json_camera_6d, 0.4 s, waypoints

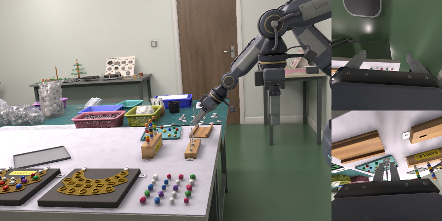R 129 44 1501, -59 74 33, -37 11 -92, 16. L 274 10 895, 8 98 21, -23 22 -95, 110. Base. Camera 1297, -8 -97 -21
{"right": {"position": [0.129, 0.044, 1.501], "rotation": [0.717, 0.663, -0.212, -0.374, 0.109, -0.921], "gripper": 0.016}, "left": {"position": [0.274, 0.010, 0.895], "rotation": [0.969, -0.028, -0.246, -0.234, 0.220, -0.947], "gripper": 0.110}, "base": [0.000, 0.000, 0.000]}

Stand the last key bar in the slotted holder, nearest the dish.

{"right": {"position": [0.117, 0.072, 1.415], "rotation": [0.694, 0.720, -0.017, -0.229, 0.198, -0.953], "gripper": 0.000}, "left": {"position": [0.274, 0.011, 0.894], "rotation": [0.969, -0.027, -0.246, -0.234, 0.220, -0.947], "gripper": 0.110}, "base": [0.000, 0.000, 0.000]}
